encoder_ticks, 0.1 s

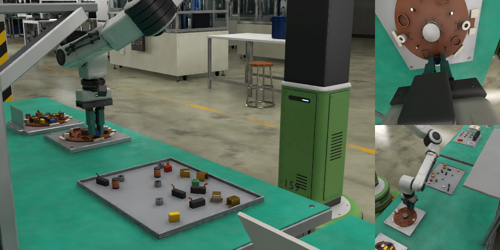R joints -19 58 112 91 -55 -72 7, 631 -242 46, 1 0 -100, -100 2 -1, 17. Torso joints 604. Base. Camera 1264 1003 411, -60 -76 -25, -78 62 -1
1833,2704,3324,3078,1421,1233,2131,17,604,0,0,2048

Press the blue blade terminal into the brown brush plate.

1833,2699,3326,3070,1424,1239,2134,0,604,0,0,2048
